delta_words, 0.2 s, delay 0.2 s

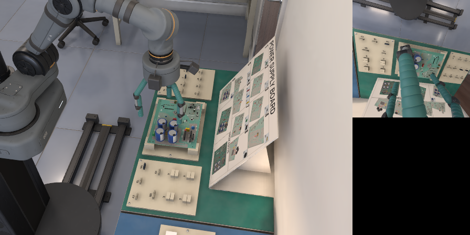R -38 829 800, 0 100 -1, -71 1 71, 120. Base. Camera 1775, 0 73 68, 100 0 0

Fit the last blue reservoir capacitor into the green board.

R right 7 up 7 away 4 ccw 17 open 8 B500500500
